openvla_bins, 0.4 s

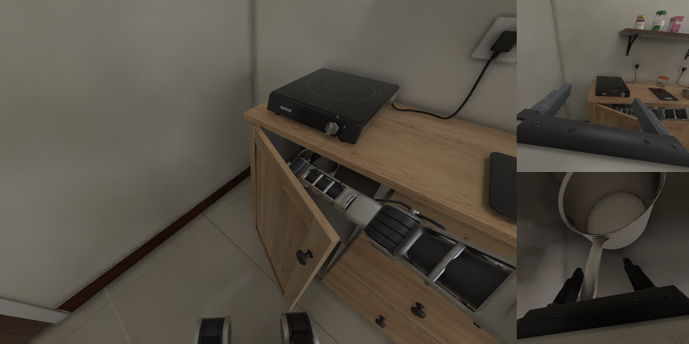R 163 31 772, 18 19 97, 82 51 -25, 72. L -277 -159 118, 70 -46 56, 70 60 -38, 110. Camera 658, 0 -71 -71

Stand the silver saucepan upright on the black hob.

149 143 104 121 134 100 139 128 128 128 128 128 128 255
